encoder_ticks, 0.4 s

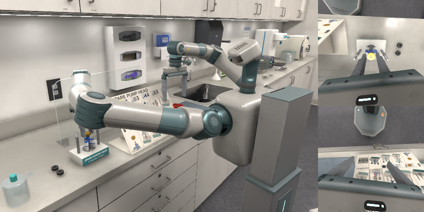R joints 116 6 -79 101 -62 98 -81, 435 79 235, 0 0 -100, 0 100 0, 128. L joints -32 109 40 98 107 -93 42, 506 554 130, 0 0 -100, -37 93 0, 37. Torso joints 635. Base. Camera -479 891 615, 75 -57 -34, -61 -79 0
3366,2120,1153,3194,1343,3163,1126,128,1682,3288,2500,3168,3261,986,2524,37,635,0,0,2048

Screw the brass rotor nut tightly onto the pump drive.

3366,2120,1153,3194,1343,3163,1126,128,1714,3302,2451,3169,3277,1006,3229,37,635,0,0,2048
